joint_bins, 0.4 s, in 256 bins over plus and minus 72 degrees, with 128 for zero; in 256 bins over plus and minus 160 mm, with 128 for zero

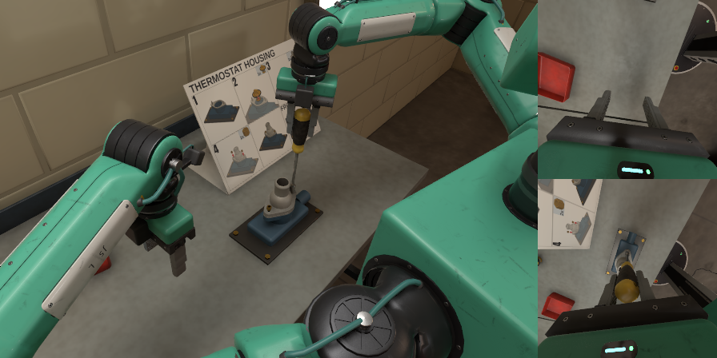R joints 111 23 -92 106 110 -91 -51, 489 -19 271, 0 0 -100, -72 -70 0, 33. L joints 89 78 -70 136 -77 103 -16, 376 339 222, 1 0 -100, -97 -25 -1, 60. Torso joints 596. Base. Camera -11 444 738, 58 -46 -67, -57 -82 6

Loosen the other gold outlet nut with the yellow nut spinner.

121 128 136 128 123 122 46 0 128 128 128 128 128 128 128 139 128 128 128 128
